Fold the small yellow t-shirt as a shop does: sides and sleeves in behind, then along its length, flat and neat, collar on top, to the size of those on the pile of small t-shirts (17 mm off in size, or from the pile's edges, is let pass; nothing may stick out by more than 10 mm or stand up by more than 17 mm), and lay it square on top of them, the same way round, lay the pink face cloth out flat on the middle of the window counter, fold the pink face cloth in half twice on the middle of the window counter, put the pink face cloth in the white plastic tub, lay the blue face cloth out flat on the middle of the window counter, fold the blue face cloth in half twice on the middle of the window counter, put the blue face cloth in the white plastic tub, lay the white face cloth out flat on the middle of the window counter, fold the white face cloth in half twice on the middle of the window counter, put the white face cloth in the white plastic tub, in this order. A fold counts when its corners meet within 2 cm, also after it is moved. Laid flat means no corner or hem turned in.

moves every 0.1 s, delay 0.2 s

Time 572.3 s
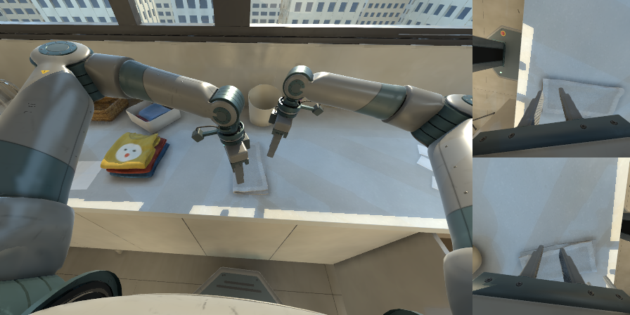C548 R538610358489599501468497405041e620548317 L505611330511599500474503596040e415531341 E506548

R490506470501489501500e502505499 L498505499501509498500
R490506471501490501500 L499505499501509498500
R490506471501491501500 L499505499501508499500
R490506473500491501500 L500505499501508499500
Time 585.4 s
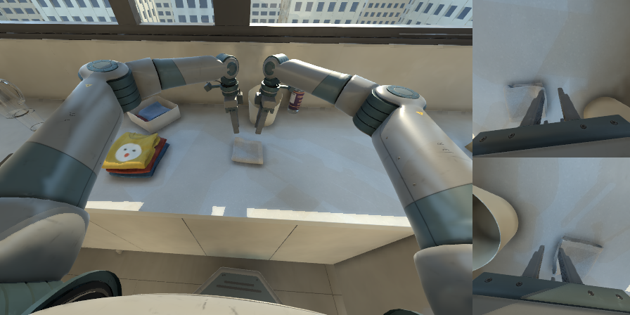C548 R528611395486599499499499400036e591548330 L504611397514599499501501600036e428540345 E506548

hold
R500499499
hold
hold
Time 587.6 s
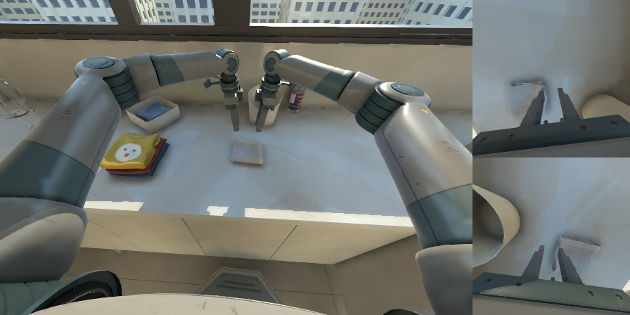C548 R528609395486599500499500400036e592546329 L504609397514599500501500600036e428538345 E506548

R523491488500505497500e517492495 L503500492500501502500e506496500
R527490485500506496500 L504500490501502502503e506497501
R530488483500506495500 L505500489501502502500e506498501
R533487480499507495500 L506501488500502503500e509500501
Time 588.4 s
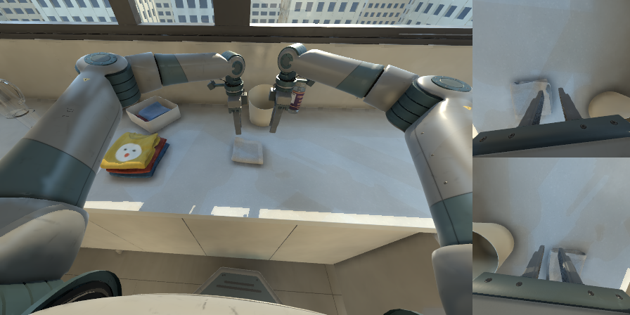C548 R545604386495600501486500401036e605541324 L507610392509600500505500600039e429536345 E506548

R547483461499512497500e544489473 L512507479500503504500
R549481456499513499500 L515510476501502504500
R550480452499514500500 L517513475501503504500
R549482451499514500500 L517514475500503503500
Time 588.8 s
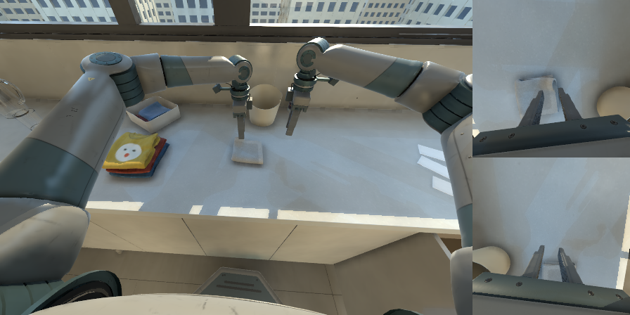C548 R560598375500600501474501404036e618538317 L511612386505600500508500600039e432536345 E506548

R545484453499514500500 L513515481500503503500
R540488456499513500500 L509514486500502503500
R534491462499512500500 L505513492
R528494466499510500500e526498470 L501511496e507505501
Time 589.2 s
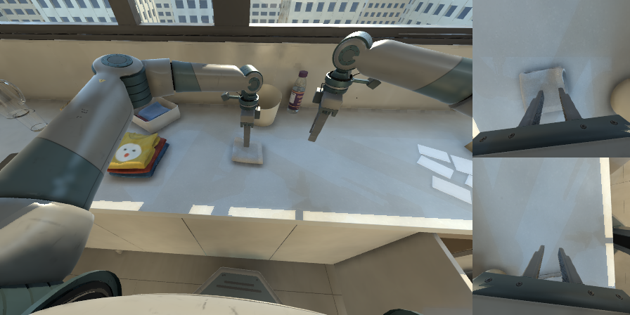C548 R575593360500600501458501409036e636535303 L516617379501600500512500599039e436537346 E506548

R523495471499508500500 L499510498
R519496474499507500500 L499509499
R516497478499506499500 L499508499
R514497481499505499500 L500507499
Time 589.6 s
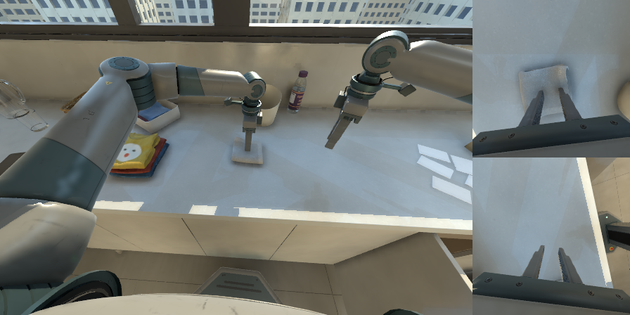C548 R585591349500600500448500415036e646535292 L517621378500600500512500599039e439538346 E506548

R510498484500505500500 L499505499
R507498487500504500500 L499504499
R504499491 L499503499
hold
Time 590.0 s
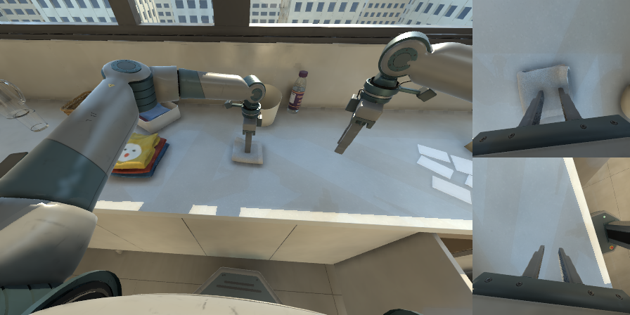C548 R590590342500600500443500418036e651535285 L517624378500600500512500599039e439540346 E506548

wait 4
R498499499
R498499500
hold
R498499500
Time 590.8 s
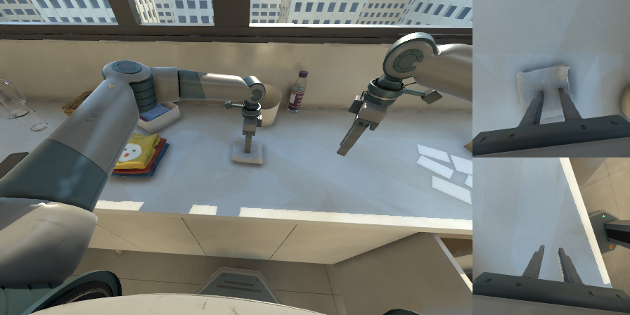C548 R591590341500600500441500419036e652535283 L517624378500600500512500599039e439540346 E506548

hold
hold
L497501494
L495501489
L493501484
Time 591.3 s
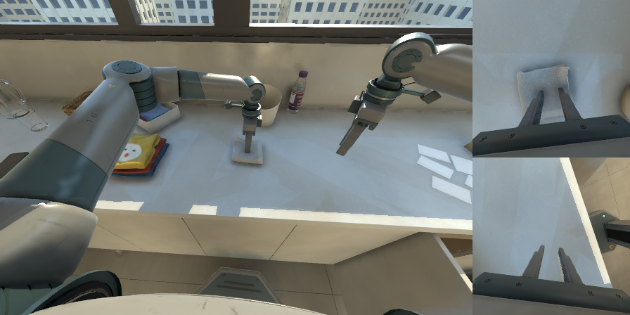C548 R591590341500600500442500419036e652535284 L517624378500600500512500599039e439540346 E506548

L491501481
L490501478
L490501477499499500500
L489501475e489497499
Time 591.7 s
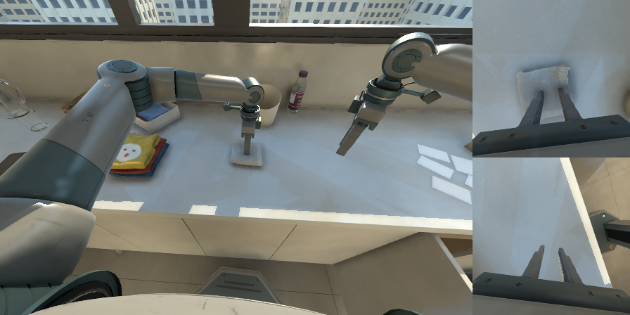C548 R591590341500600500442500419036e652535284 L515624374500600501512499599038e436540346 E506548

L489501474
L488501472
L487501470499499500500
L486501468
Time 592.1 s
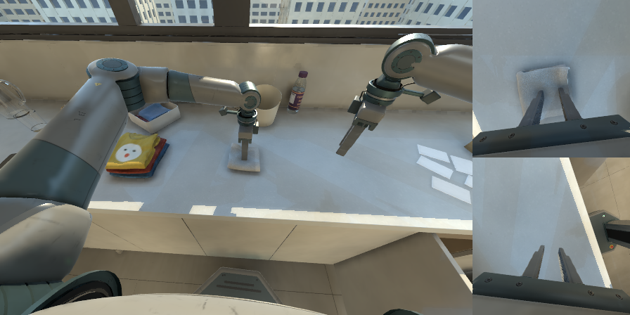C548 R591591341500600500442500419036e652535284 L512624367500600501511499599038e431539346 E506548

L486501467
L486501467500499500500e487497497
L485501467e489497497
L485501466499499501500e488496497
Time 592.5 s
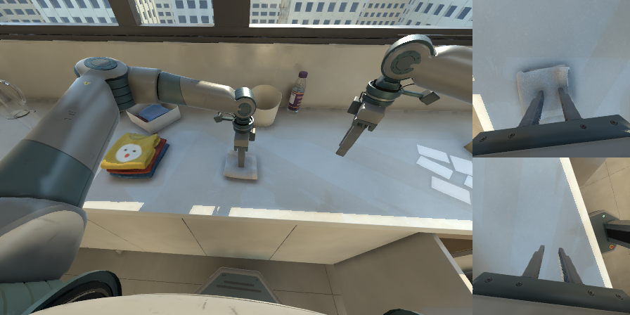C548 R591591341500600500442500419036e652535284 L509625357500600500510500599038e426538345 E506548

L485501465
L485501465499499500500
L485501465499499500500
L485501466499498500500
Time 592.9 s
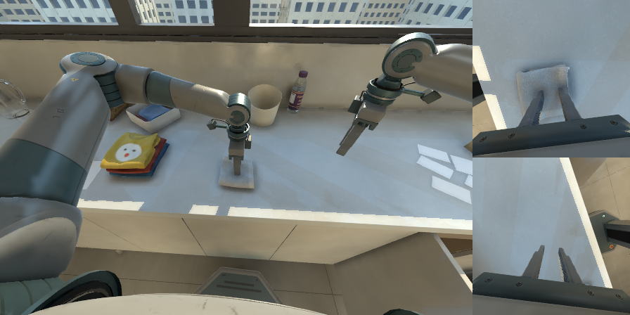C548 R591590341500600500442500419036e652535284 L504624347500600501509499600038e422535344 E506548

L486501467
L487501468
L487501469
L487501470e495497498
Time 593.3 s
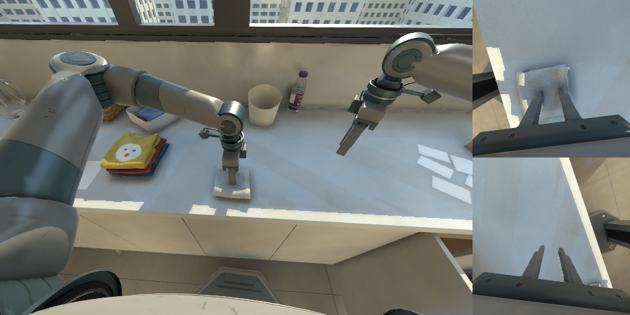C548 R591590341500600500442500419036e652535284 L500624336500600501508499600038e418535343 E506548

L487501471499499500500e495498498
L488501472
L488501474
L489501476500499501500
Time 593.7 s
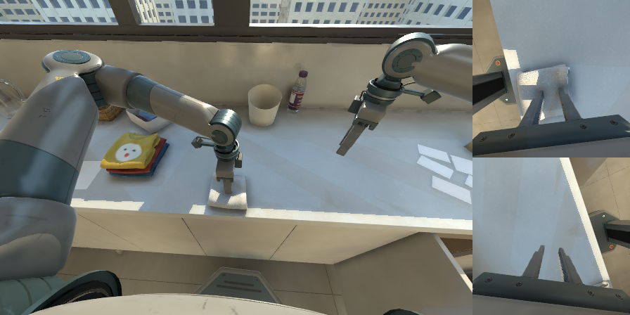C548 R591590341500600500442500419036e652535284 L496624326500600500507500600038e416534342 E506548

L490501478
L491501480
L492501483
L494501488
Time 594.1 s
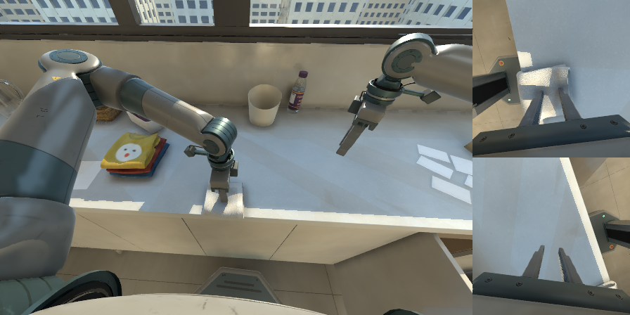C548 R591591341500600500442500419036e652535284 L493624319500600501506499600038e415534342 E506548

L496501493499500500500
hold
hold
hold
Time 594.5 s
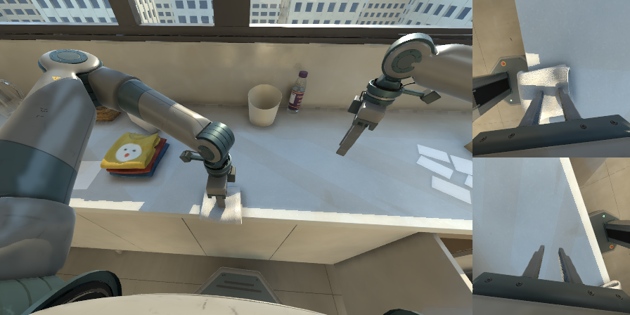C548 R591591341500600500442500419036e652535284 L491624315500600501506499600038e415534342 E506548

L500490500501500500503
L501480503503499500505
L504474507506499500500
L507474510508500499504
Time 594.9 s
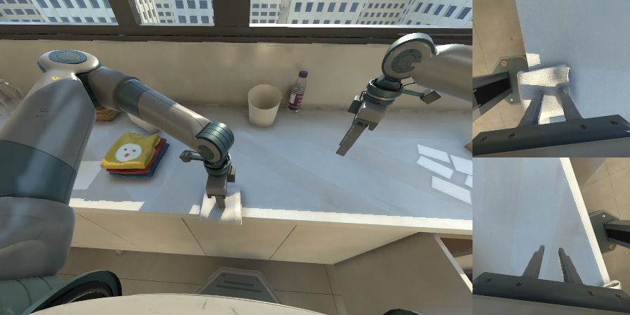C548 R591591341500600500442500419036e652535284 L491624315500600500506500600041e414534342 E506548

L512475514512500499500
L517478518515500499504
L523480522517500499500
L528482525519500499504
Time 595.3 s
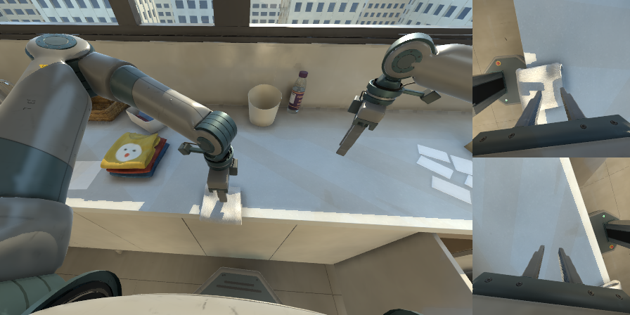C548 R591590341500600500442500419036e652535284 L494615318501600509505491599047e417526341 E506548

L529485526520500499500
L528487525521500499500e544483501
L526488523521500499500
L524489522521500499505
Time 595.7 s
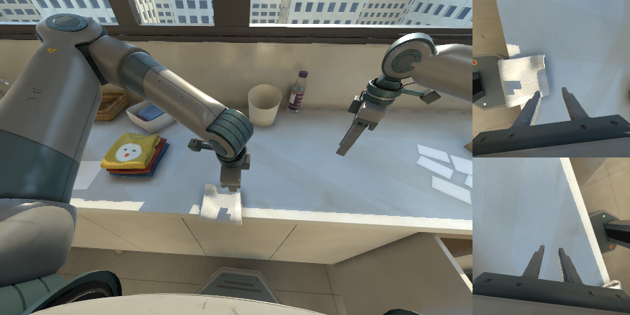C548 R591590341500600500442500419036e652535284 L502609326501596529505471595056e429519342 E506548

L522490521521500499500
L520491520520500499500
L519493518519500499500
L517494516518500498503
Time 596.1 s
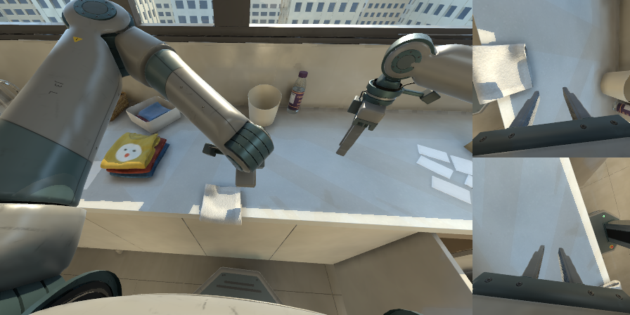C548 R591591341500600500442500419036e652535284 L511606334502586552505448586061e444515341 E506548

L515495514517500499500
L513496512516501499500
L511497511514501499500
L508498508511500499500
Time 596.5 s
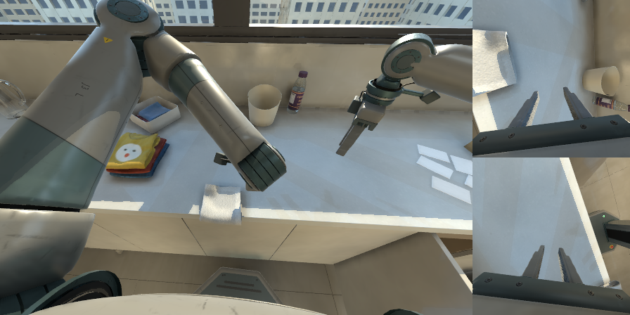C548 R591591341500600500442500419036e652535284 L517604340503573569504431573064e456515340 E506548

L505499505507500499500
hold
hold
hold
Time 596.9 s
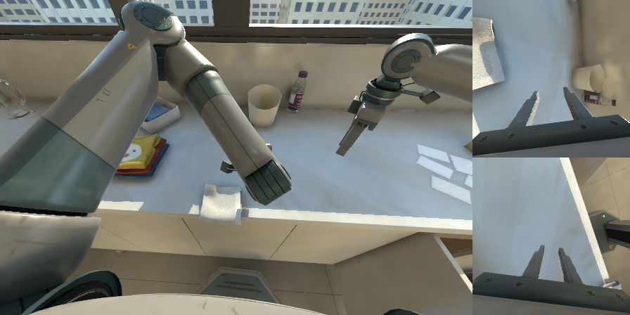C548 R591591341500600500442500419036e652535284 L521603344504563578503422562064e464517340 E506548

hold
hold
hold
L498499499
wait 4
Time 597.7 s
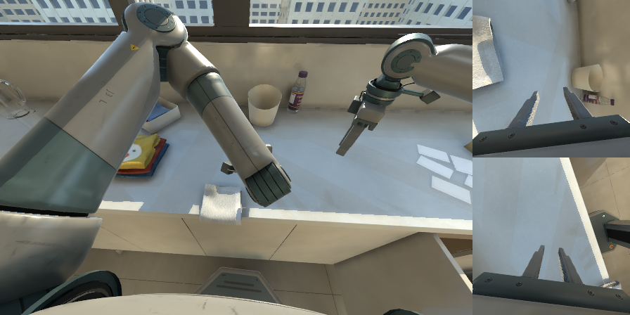C548 R591591341500600500442500419036e652535284 L521603344505562578503421562064e465517340 E506548

B497501500
B489504500
B478509500
B467514499
L497497496 B456519499
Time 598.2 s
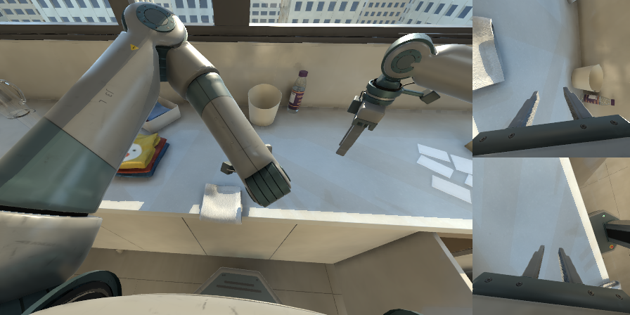C548 R590591341500600500442500419036e651535283 L521604343504562578503422562064e464517338 E506548

B448522500
B443524500
B441525500
B440525500
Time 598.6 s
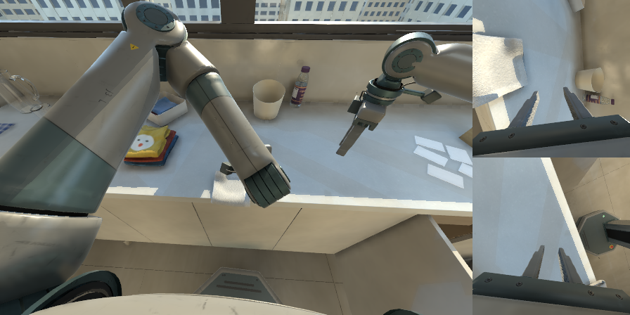C548 R590590341500600500442500419036e651535283 L520603343504562579503421562064e465517339 E506548

B442524500
B446522499
B452520499
B461516500
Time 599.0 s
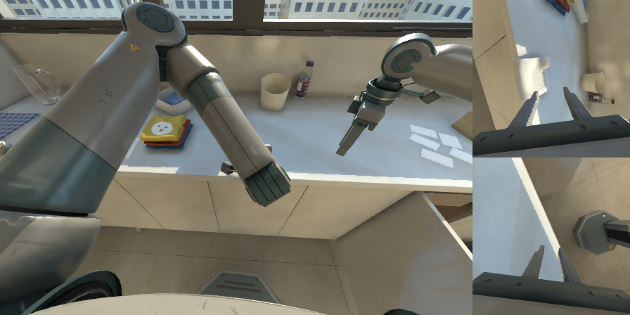C548 R591591341500600500442500419036e652535284 L521603344504562579503421562064e465517340 E506548

B471512500
B483507500
hold
hold
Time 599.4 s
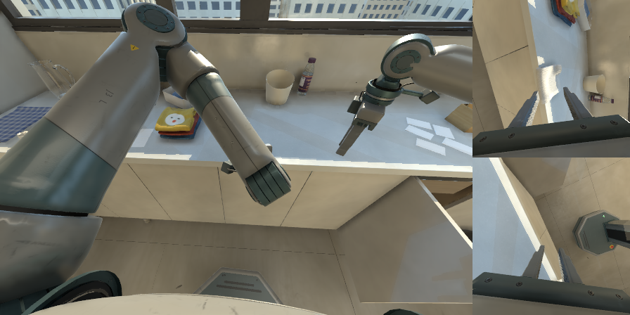C548 R591590342500600500442500419036e652535285 L521603345505562579503421561064e465517341 E506548

hold
hold
hold
hold
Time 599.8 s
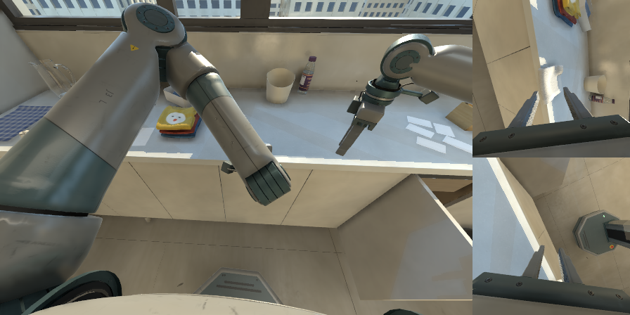C548 R591591342500600500442500419036e651535284 L521604344504562578503422562064e464517339 E506548

hold
hold
L499502501501500500503
L499505502
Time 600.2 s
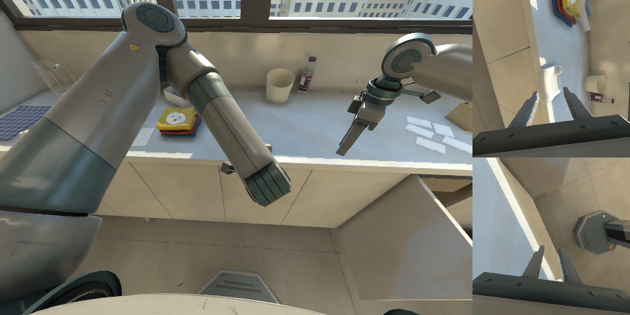C548 R591590342500600500442500419036e652535284 L521603344505562579503421562064e465517340 E506548

L499508503502500500500
L499509504503500500500
L499511505503500500500
L500512506503500500503
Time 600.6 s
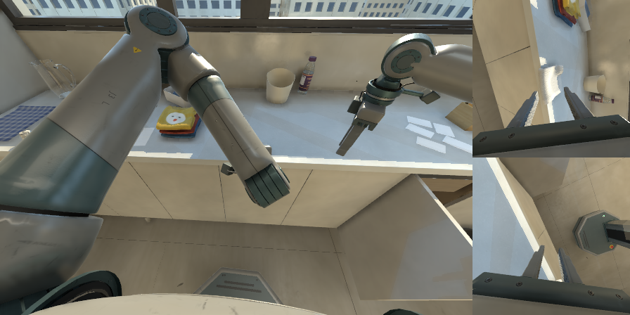C548 R591591341500600500442500419036e652535284 L521605345505561579503421561067e465519340 E506548

L500513506503500500500
L500513507504500499500
L499515507504500499500
L499516508504500500503
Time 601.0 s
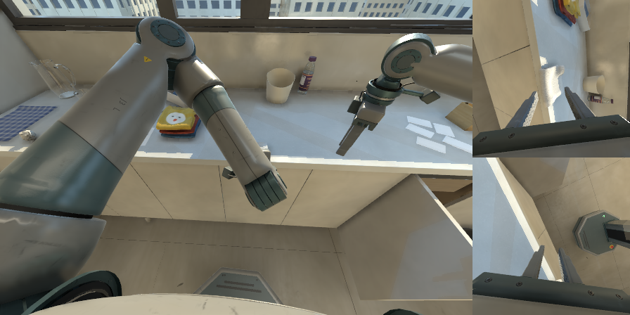C548 R591591341500600500442500419036e652535284 L521609347504558581503419558070e467523341 E506548

L499517509504500500500
L500517509
L499519509e502514502
L499519510e502512501
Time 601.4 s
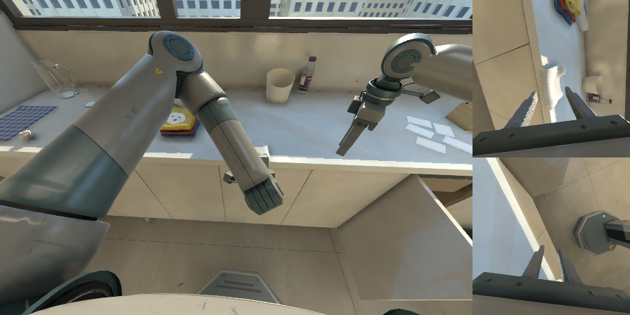C548 R591591341500600500442500419036e652535284 L521615350505554584503416554073e470528341 E506548

L499519510
L500516512
L500511515
L500507518
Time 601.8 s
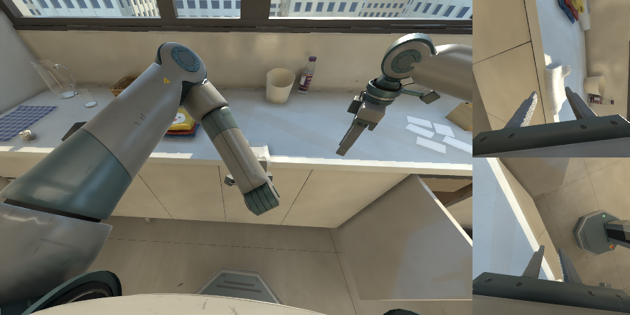C548 R591591341500600500442500419036e652535284 L521621354504553585503415553073e470533342 E506548

L499504520
L500502521500500500497
L500500517500500500497
L500499512500500500491
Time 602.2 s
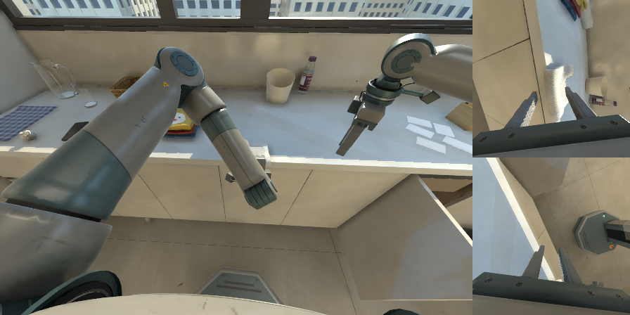C548 R591591341500600500442500419036e652535284 L522625360505553585503415553073e468534343 E506548

L499497505
L499494502500500500492
L499493499
L499494498501500500493
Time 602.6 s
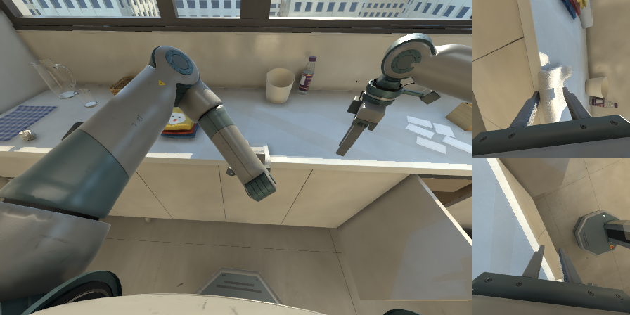C548 R591591341500600500442500419036e652535284 L522625365504553584503415553061e466534343 E506548

L499495497
L499496496
hold
hold
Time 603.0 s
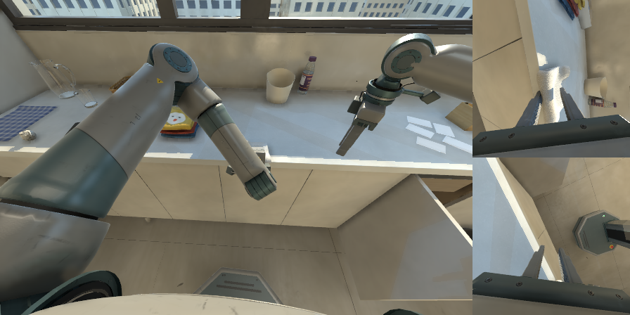C548 R591591341500600500442500419036e652535284 L522623364504553585503415553046e466533343 E506548

hold
hold
L499500499500500499497
L499501498e503499499
L499502497e504501499
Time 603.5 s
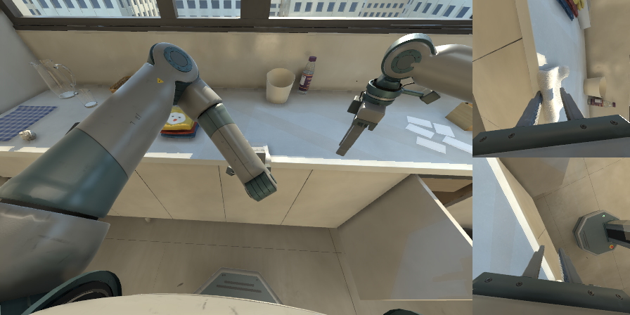C548 R591591341500600500442500419036e652535284 L522623364504553585503415553046e466532343 E506548

L499503496500500500497e503502500
L499504495
L499504496500500500497
L499504496
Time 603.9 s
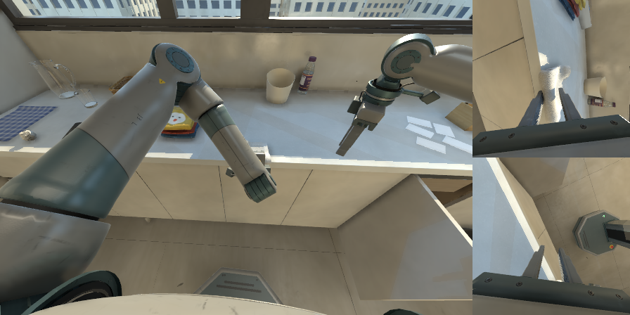C548 R591591341500600500442500419036e652535284 L522624363505553585503415553040e467533343 E506548

L499504496500500500497
hold
L499501498500500500497
hold
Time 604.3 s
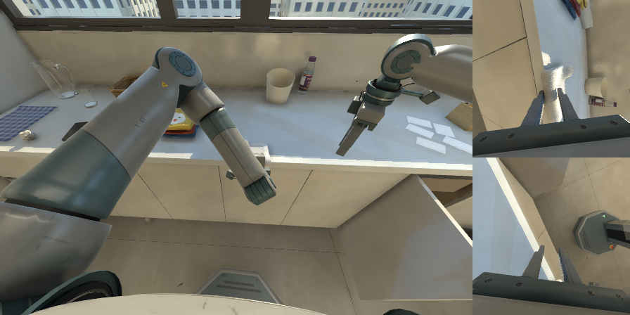C548 R591591341500600500442500419036e652535284 L522626362505553585503415553034e467534343 E506548

L498499499500500500497
hold
L499499499500500500497
hold
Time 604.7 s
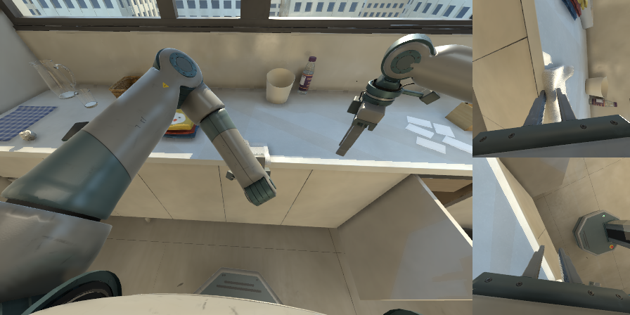C548 R591591341500600500442500419036e652535284 L522626362505553585503415553028e468535343 E506548

L499499499500500500497
L499499499
L499499499500500500497
hold
